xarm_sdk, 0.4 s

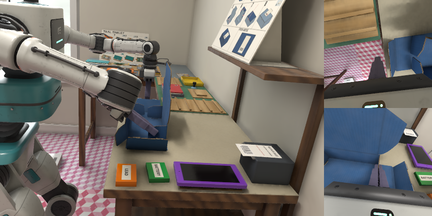R 468 -61 40, 82 -8 -57, -9 -100 0, 2. L 484 297 29, 0 0 -100, -10 -99 0, 0. Base. Camera 322 -928 424, 18 93 -32, 98 -16 9
right.set_servo_cartesian([468.4, -60.9, 40.0, 180.0, -55.0, -5.4])
right.set_gripper_position(16)
left.set_servo_cartesian([483.5, 297.2, 29.4, -179.9, 0.1, -5.8])
left.set_gripper_position(0)
base.move(0.0, 0.0, 0.0)

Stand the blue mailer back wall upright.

right.set_servo_cartesian([468.5, -60.3, 35.7, 179.9, -54.3, -5.0])
right.set_gripper_position(32)
left.set_servo_cartesian([484.0, 295.8, 30.9, -179.8, -0.1, -5.8])
